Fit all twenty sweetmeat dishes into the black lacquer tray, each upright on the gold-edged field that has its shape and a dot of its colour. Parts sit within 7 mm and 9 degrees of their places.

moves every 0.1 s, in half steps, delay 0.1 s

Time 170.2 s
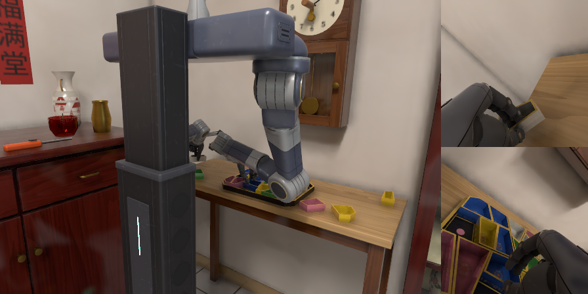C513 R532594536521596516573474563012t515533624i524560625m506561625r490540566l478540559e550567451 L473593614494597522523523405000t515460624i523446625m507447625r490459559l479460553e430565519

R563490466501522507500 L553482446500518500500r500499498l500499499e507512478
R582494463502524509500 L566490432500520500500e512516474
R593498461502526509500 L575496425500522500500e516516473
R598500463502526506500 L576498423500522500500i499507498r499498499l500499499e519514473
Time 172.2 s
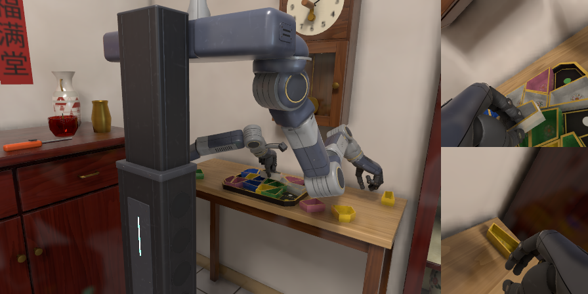C513 R642592511509598518596496474012t515533624i524560625m506561625r490540566l479539560e573561442 L554589535511598519449522417000t515461624i524446625m507446625r489457556l478458551e460566522

R593502504507522499500 L557504443500520500500
R565512502506518500500 L538508459499514498500
R538518501503512500500 L523510475499510498500
R515512503502504499500 L509508486
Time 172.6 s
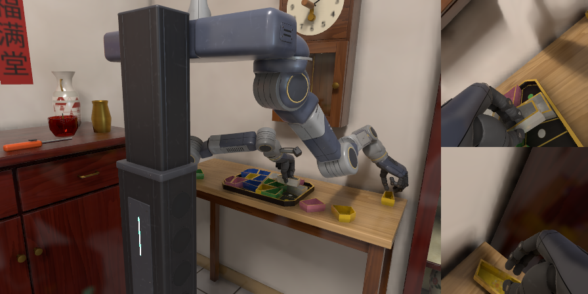C513 R664594511510597521590500457012t515533624i524560625m506561625r490540566l479539560e583549451 L567590522513598517438522425000t515461624i524446625m507446625r489457556l478458551e472563523

hold
hold
hold
hold
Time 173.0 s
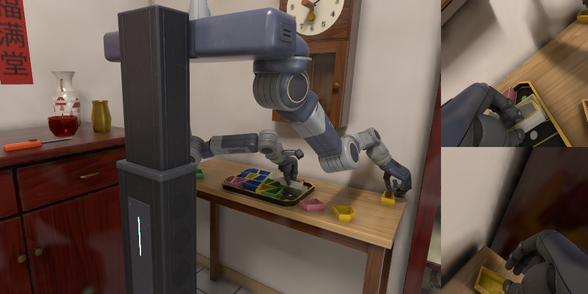C513 R666596512510597522590500456012t515533624i524560625m506561625r490540566l479539560e584547452 L569591521514598516436522426000t515461624i524446625m507446625r489457556l478458551e473562523

R497500500
R496500501 L494498502
hold
hold
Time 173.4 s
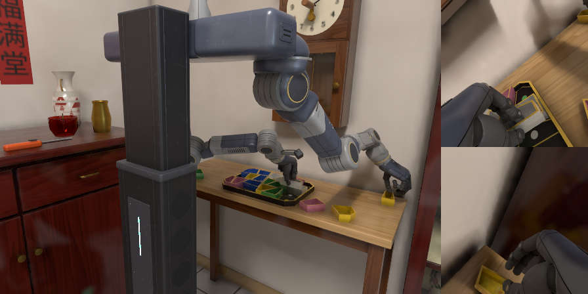C513 R666596512510597522590500456012t515533624i524560625m506561625r490540566l479539560e584547452 L568591521514598516436521426000t515461624i524446625m507446625r489457556l478458551e472563523

R497496500
hold
L497500500
R497502497 L496504498502502499500
R497506497 L495510497502506496500
R497512497 L496514498
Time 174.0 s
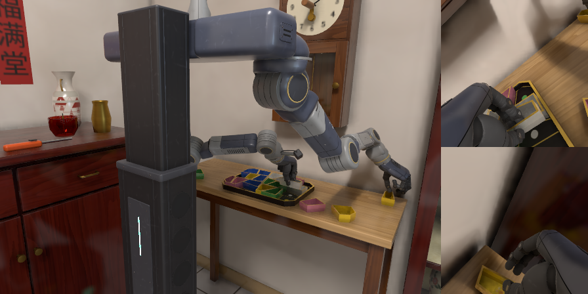C513 R666596512510597522590500456012t515533624i524560625m506561625r490540566l479539560e584547452 L568592521514598517436522426000t515461624i524446625m507446625r489457556l478458551e471563523

R497516500 L497518500502502499500
R497520500 L497524500502500499500
R497518500 L499528498
R497514500 L500526500500498500500
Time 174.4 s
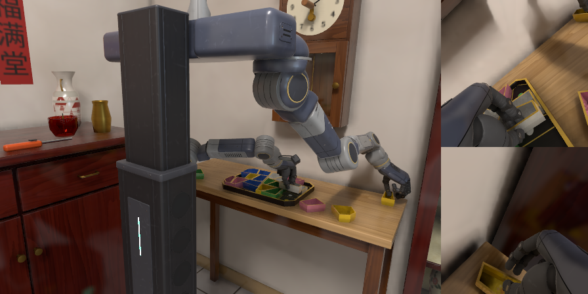C513 R666600512510597522590500456012t515533624i524560625m506561625r490540566l479539560e583548453 L568596521516597517435524428000t515461624i524446625m507446625r489457556l478458551e469565521

R497510500t500503500i500498500m500497500 L500522500t501489496i499505498m499506497e503498503
Rt500505500i500496500m500495500 L498512501t500496499i500502499m499502499
Rt500505500m500495500 Lt500501500i500499500m500499500
Rt500505500i500496500m500495500 Lt500502500i500498500m500498500
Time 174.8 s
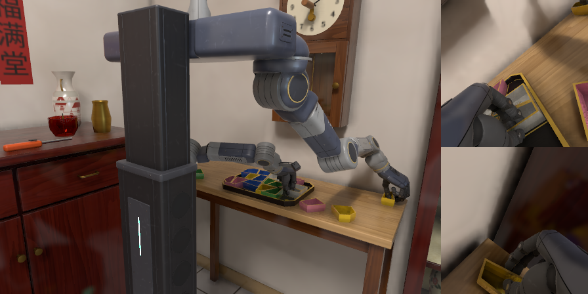C513 R666603512510597522590500456008t515535624i524559625m506558625r490540566l479539560e583547453 L568601521516597517435524428000t515461624i524446625m507446625r489457556l478458551e468565521

Rt500505500i500496500m500495500 Lt500503500i500497500m501497500
Rt500505500i500496500m500495500 Lt500504500i500496500m500496500
R497498497500502500500t500500499i500497500m500500499 Lt500504500i500495500m500495500r500501502l500501501
Rt501507497i499499499m500497498r500500499 L497500500r500502506l501502506
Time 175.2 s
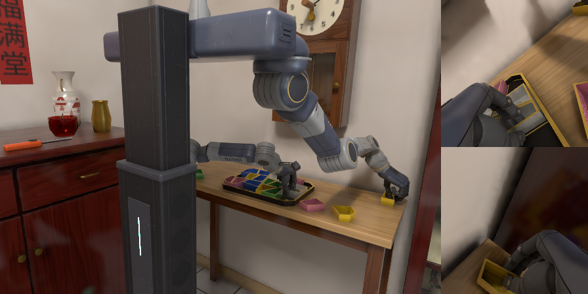C513 R666603512511597522590500456001t515538625i524555625m507554626r490540566l479539560e583547453 L568601521516597517435524428006t515464624i524443625m507443626r489457556l478458551e468565521

R497500500t501513495i499497498m499495497r500500497l500500498 Lr500502504l501501504
Rt501517494i498495497m499493496 Lr500502507l501501503
R497496500r500500497l501500497 Ll501501503
R499486498t502514495i499494498m500492496r500500497 L499490498r500501505
